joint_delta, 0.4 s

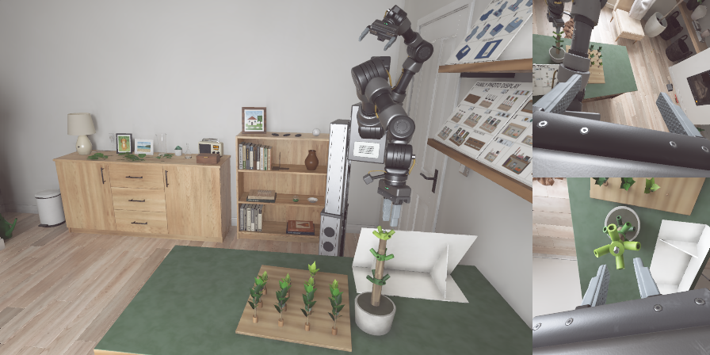R joints 2 128 -59 101 -30 26 60, 210 -735 1193, 0 -4 -100, -57 82 -4, 36. L joints 154 -6 -38 77 -58 44 159, 30 -176 1772, -32 -74 -59, -93 13 35, 110. Torso joints 932. Base. Camera 248 -1785 1627, -39 87 -29, 91 41 1

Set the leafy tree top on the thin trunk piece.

R529512370660553224381500 L500499498497500501498500 B500500500
